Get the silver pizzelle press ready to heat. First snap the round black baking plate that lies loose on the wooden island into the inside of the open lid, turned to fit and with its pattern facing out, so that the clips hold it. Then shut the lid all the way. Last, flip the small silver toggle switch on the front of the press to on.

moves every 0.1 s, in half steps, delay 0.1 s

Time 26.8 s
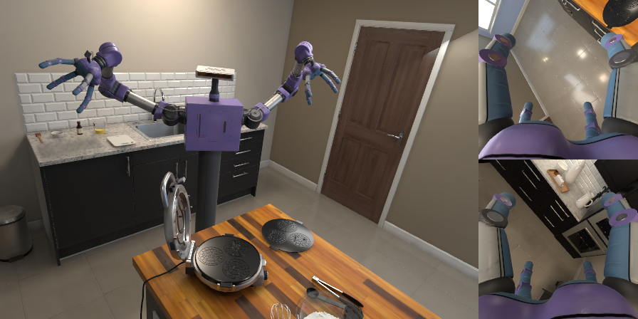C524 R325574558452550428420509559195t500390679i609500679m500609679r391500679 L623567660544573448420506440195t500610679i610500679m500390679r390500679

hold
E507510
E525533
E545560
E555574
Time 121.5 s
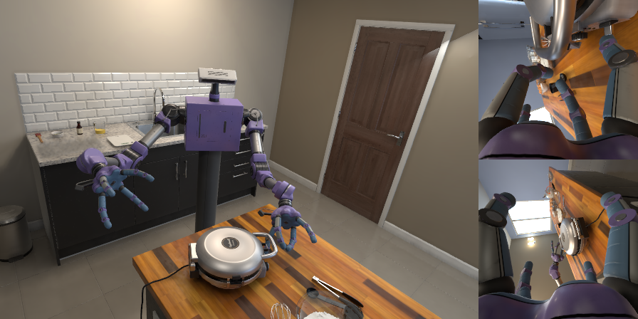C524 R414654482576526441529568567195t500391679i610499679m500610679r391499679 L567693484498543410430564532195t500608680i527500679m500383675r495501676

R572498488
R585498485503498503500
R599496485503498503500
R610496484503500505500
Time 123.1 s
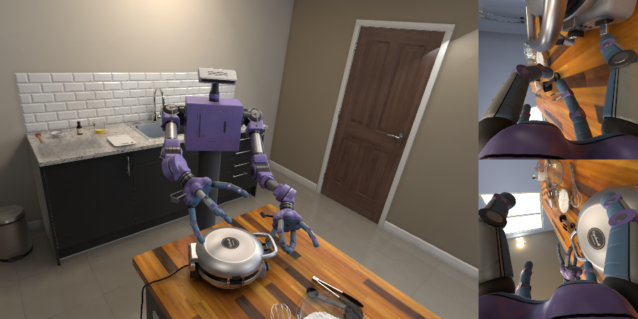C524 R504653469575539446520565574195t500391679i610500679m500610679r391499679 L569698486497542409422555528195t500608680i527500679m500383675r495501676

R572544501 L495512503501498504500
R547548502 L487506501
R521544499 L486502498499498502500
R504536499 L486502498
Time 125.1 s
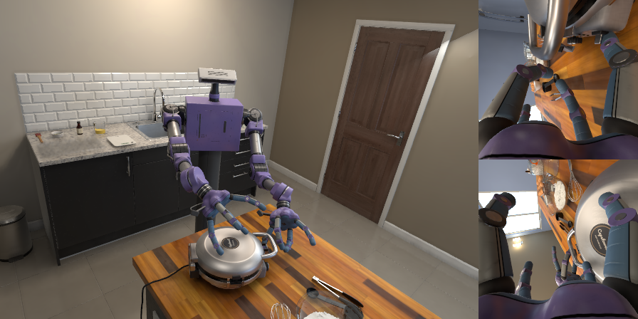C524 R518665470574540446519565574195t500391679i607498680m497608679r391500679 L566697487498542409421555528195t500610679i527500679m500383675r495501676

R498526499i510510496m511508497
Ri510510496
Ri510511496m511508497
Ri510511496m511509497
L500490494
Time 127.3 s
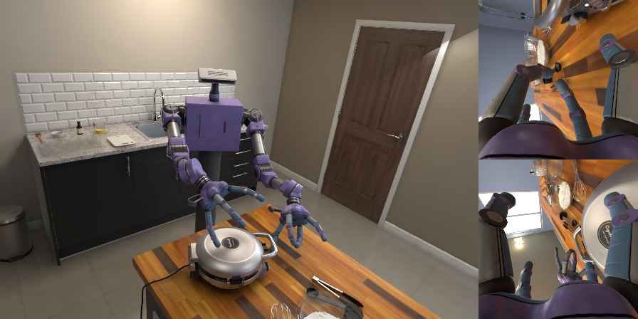C524 R516656471574539446519565574195t500391678i612502678m502612678r391500679 L578694492497542409420553527195t500608680i527500679m500383675r495501676

hold
R469492516499500498500 L503476528501502498500t500481500i548500501m500529504r458499508
R439484533 L507450558500504494500t500491499i567500501m500520504r415499505
R422482545497500497500 L507432574500504492500t500505498i574500498m500502502r407500502
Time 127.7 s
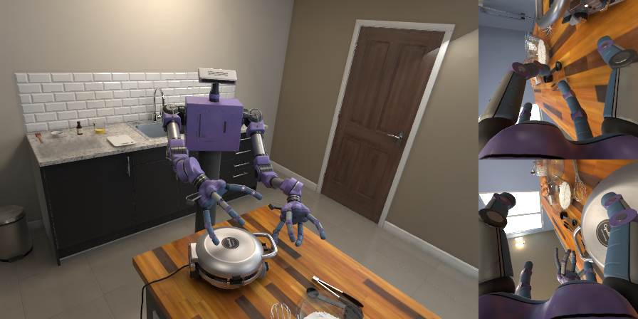C524 R511655473574539446520565573195t500391679i610500679m500610679r391500679 L578691496497542409420554528181t500598681i548500682m500397679r476500681

R420484545497498495500 L506432576500504492500t500512499r432500495
R417488546497498495500 L505434574500504492500t500508500i523500496r465500493
R415484548 L505440568500504492500t500505500r487500496
R415486548499498498500 L506450555500504494500
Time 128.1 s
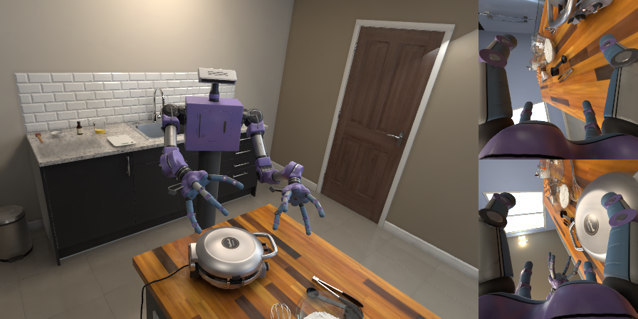C524 R494651483575535445522566572195t500391679i610500679m500610679r391500679 L579676512497542409425559529195t500608679i608500679m500391679r393500679

R415486548499498496500 L503462542501504496500i501500500r498500500
R420486545497498495500 L501478525501502496500t500499500
R427486540 L501492511
R439490533499500498500
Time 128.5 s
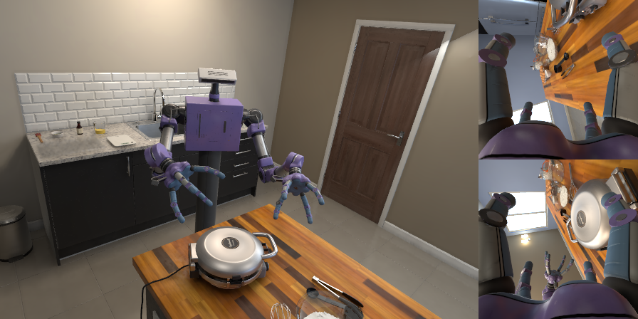C524 R477648493576532444523567571195t500391679i610500679m500610679r391500679 L580670520497542409427561531195t500610679i610500679m500391679r390500679

R453492527
R473496516
R488498505
hold
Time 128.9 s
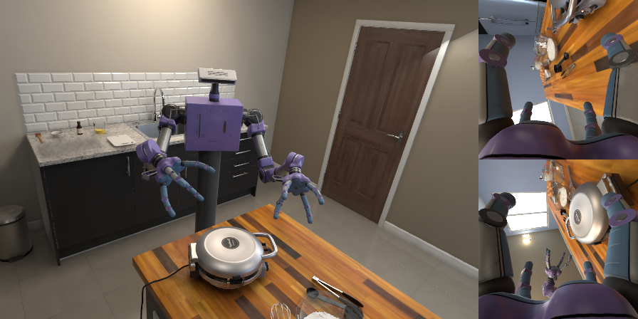C524 R469646497577531444524567570195t500391679i610500679m500610679r391500679 L580670520497542409427561531195t500610679i610500679m500391679r390500679

hold
hold
hold
hold
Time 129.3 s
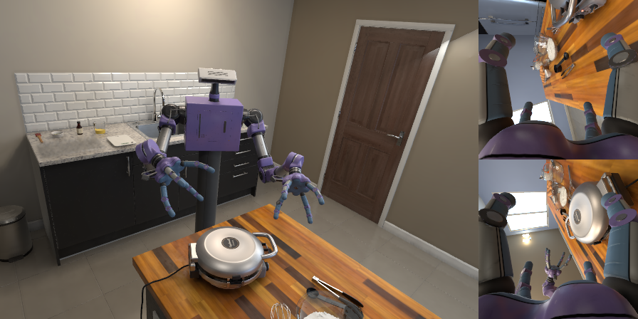C524 R469646497577532444524567570195t500391679i610500679m500610679r391500679 L580670520497542409427561531195t500610679i610500679m500391679r390500679

hold
hold
hold
hold
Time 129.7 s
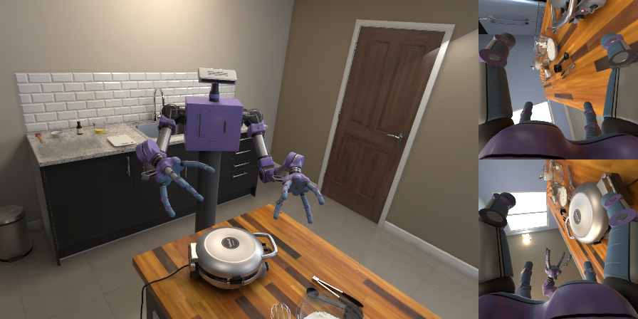C524 R468646497577532444524567570195t500391679i610500679m500610679r391500679 L580670520497542409427561531195t500610679i610500679m500391679r390500679

done
